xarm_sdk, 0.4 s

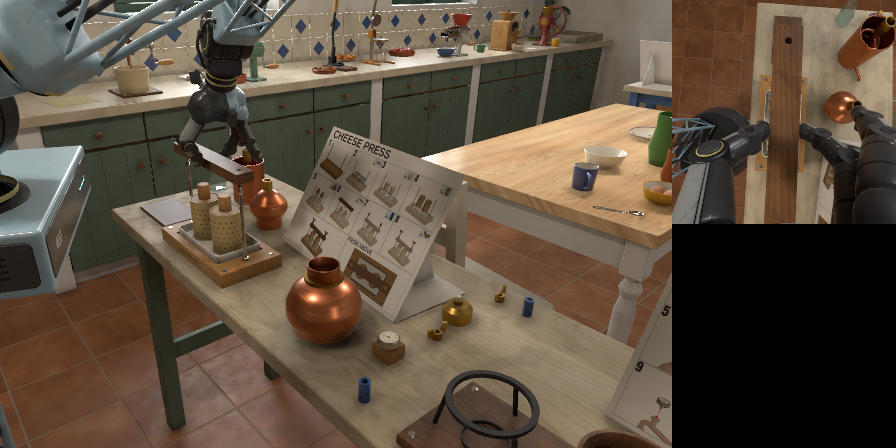R 389 417 238, -16 38 -91, 92 40 1, 34, tips 0 -30 175, 30 95 176, 0 27 178, -30 101 174. Camera 336 -713 580, 26 87 -42, 96 -28 0
arm.set_servo_cartesian([389.3, 417.1, 238.4, 179.5, -24.3, 113.5])
arm.set_gripper_position(188)
arm.move_thumb(0.0, -29.5, 175.1)
arm.move_index(30.3, 95.0, 176.3)
arm.move_middle(0.0, 27.4, 177.6)
arm.move_ring(-30.3, 101.4, 174.3)

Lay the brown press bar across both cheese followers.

arm.set_servo_cartesian([389.0, 417.3, 197.1, 179.6, -24.3, 113.5])
arm.set_gripper_position(104)
arm.move_thumb(0.0, -11.0, 169.2)
arm.move_index(30.3, 95.7, 175.8)
arm.move_middle(0.0, 0.1, 167.4)
arm.move_ring(-30.3, 107.4, 170.1)
